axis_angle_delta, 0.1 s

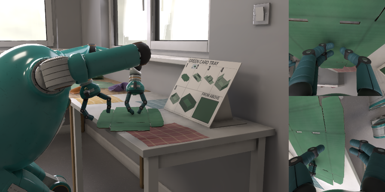R 305 14 35, 34 -12 -93, -88 31 -36, 61, tips 0 -39 138, 12 39 139, -12 39 139. L 495 74 24, -15 -44 -89, 94 -33 1, 14, tips 0 16 145, 12 -15 146, -12 -15 147. Base. Camera -37 -1405 365, 36 92 -17, 93 -36 -1

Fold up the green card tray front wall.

right position: -0.1 -0.5 -0.8; rotation: -0.92 0.40 0.02 0.5; gripper: 6.2; thumb: 0.0 -0.1 0.0; index: 0.0 0.0 0.0; middle: 0.0 0.0 0.0
left position: 0.0 0.1 -0.6; rotation: 0.58 -0.72 -0.39 0.1; gripper: 1.4; thumb: 0.0 0.0 0.0; index: 0.0 0.0 0.2; middle: 0.0 0.0 -0.1
base: 0.0 0.0 0.0
